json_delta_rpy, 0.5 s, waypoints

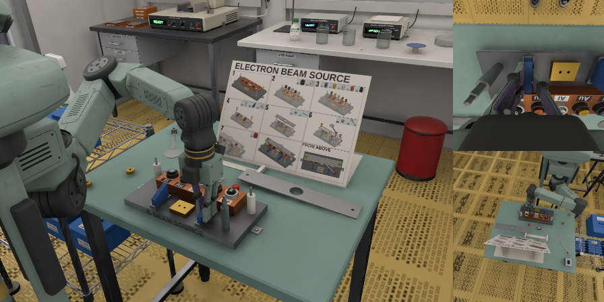R 453 -208 50, 0 0 -100, -1 100 0, 11. Base. Camera -97 -651 595, 72 49 -49, 54 -84 -5

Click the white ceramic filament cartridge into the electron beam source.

{"arm": {"position": {"x": 0.5, "y": 0.4, "z": 2.4}, "rotation": {"roll": 0.0, "pitch": 0.0, "yaw": -0.2}, "grip": 0.19}}
